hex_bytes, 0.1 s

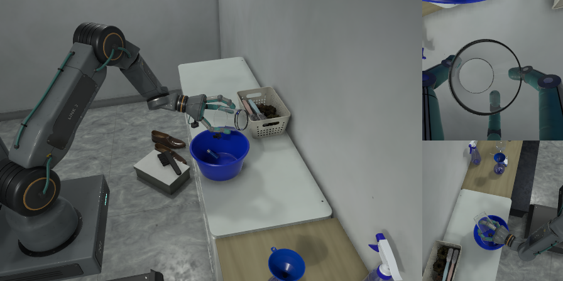R 25 626 924, 96 21 -16, 26 -60 76, 67, tips 0 -60 149, 26 21 146, -24 19 145. Camera 1578, -4 62 78, 100 6 0

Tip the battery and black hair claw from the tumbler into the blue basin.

80D7F77FD7B87CE758A29800800800800800800800800800
